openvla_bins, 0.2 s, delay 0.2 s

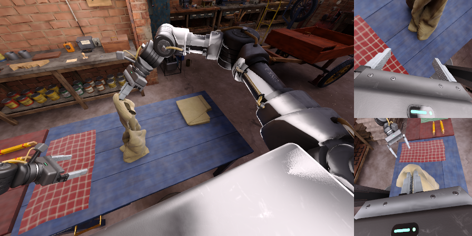R -235 -95 501, -67 71 22, -53 -66 53, 4. L -447 204 519, 28 17 94, 86 40 -33, 110. Base. Camera 1547, 0 -63 -78

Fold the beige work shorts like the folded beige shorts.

142 139 138 131 132 126 5 128 127 129 127 127 129 255 128 128 128
